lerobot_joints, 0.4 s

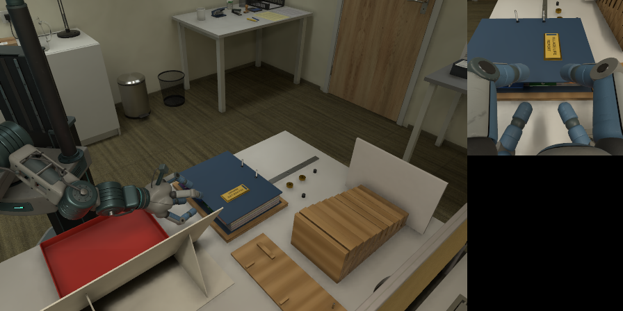R joints -14 -60 54 76 -49 6 101, 138 656 874, -60 63 -50, 75 23 -61, 61, tips 0 -40 157, 40 0 157, 0 40 158, -40 0 158. Torso joints 507. Base. Camera 881 879 1597, -80 -9 -59, -11 99 -1
{"j1.pos": -13.7, "j2.pos": -60.1, "j3.pos": 53.7, "j4.pos": 76.3, "j5.pos": -48.9, "j6.pos": 5.9, "j7.pos": 101.2, "grip.pos": 38, "thumb_x.pos": 0.0, "thumb_y.pos": -40.1, "thumb_z.pos": 157.3, "index_x.pos": 39.7, "index_y.pos": 0.0, "index_z.pos": 157.4, "middle_x.pos": 0.0, "middle_y.pos": 39.8, "middle_z.pos": 157.5, "ring_x.pos": -39.7, "ring_y.pos": 0.0, "ring_z.pos": 157.8, "t1.pos": 506.9, "forward.pos": 0.0, "left.pos": 0.0, "turn_left.pos": 0.0}

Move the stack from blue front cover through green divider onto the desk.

{"j1.pos": -15.3, "j2.pos": -59.4, "j3.pos": 56.7, "j4.pos": 74.9, "j5.pos": -49.3, "j6.pos": 3.4, "j7.pos": 100.3, "grip.pos": 33, "thumb_x.pos": 0.0, "thumb_y.pos": -38.1, "thumb_z.pos": 156.8, "index_x.pos": 36.2, "index_y.pos": 0.0, "index_z.pos": 156.4, "middle_x.pos": 0.0, "middle_y.pos": 35.8, "middle_z.pos": 156.6, "ring_x.pos": -35.3, "ring_y.pos": 0.0, "ring_z.pos": 156.7, "t1.pos": 506.8, "forward.pos": 0.0, "left.pos": 0.0, "turn_left.pos": 0.0}
